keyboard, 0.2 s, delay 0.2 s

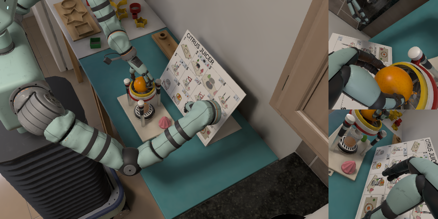R 87 966 658, 0 100 0, -21 0 98, 81, tips 12 -8 104, 18 86 105, 3 86 105. L -100 978 853, 1 100 0, -85 1 52, 49, tips 17 -10 104, 18 -71 105, 2 -72 105. Base. Camera 1999, -1 81 59, 100 1 0

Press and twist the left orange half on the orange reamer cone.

L> x15 thumb 1 0 0
